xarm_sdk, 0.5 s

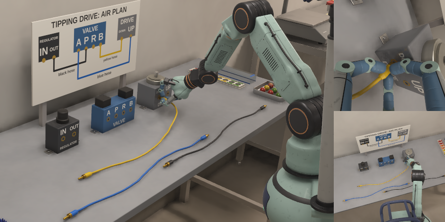R 528 -410 903, 71 -23 -66, 3 -93 37, 10, tips 0 -15 132, 9 4 131, -14 6 132. Base. Camera 76 1590 1769, 19 -89 -41, -96 -25 9
arm.set_servo_cartesian([528.5, -409.6, 902.6, 151.2, -40.7, 21.9])
arm.set_gripper_position(61)
arm.move_thumb(0.0, -14.8, 132.0)
arm.move_index(8.7, 4.0, 131.0)
arm.move_middle(-13.8, 5.7, 132.1)
base.move(0.0, 0.0, 0.0)

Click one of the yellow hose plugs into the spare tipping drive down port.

arm.set_servo_cartesian([528.1, -409.3, 902.4, 150.6, -41.0, 22.3])
arm.set_gripper_position(112)
arm.move_thumb(0.0, -19.3, 132.5)
arm.move_index(12.6, 7.0, 131.3)
arm.move_middle(-18.0, 7.9, 132.3)
base.move(0.1, 0.0, 0.0)
